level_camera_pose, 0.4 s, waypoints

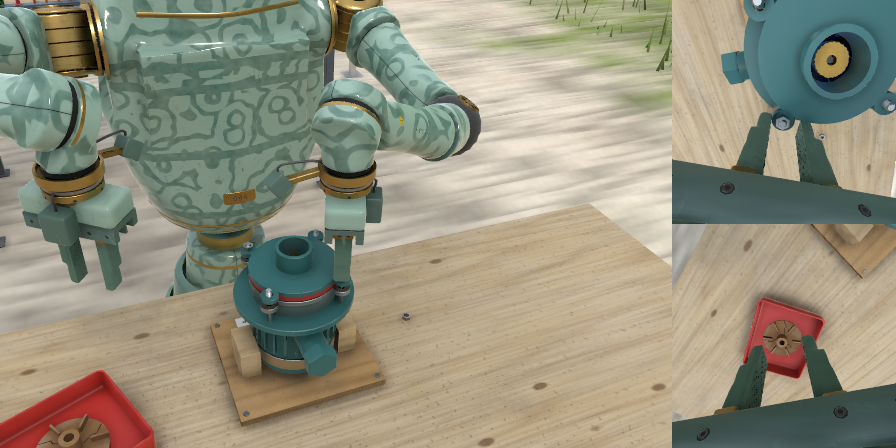R -269 480 553, -1 100 0, 97 1 -26, 36. L 27 511 623, 0 100 -1, 3 1 100, 26. Base. Camera 720, 2 58 81, 100 -4 0
R433620388499600500597501474036 L507628406500600499503501600026 B500500500

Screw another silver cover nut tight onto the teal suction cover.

L507621424500600499448501585026
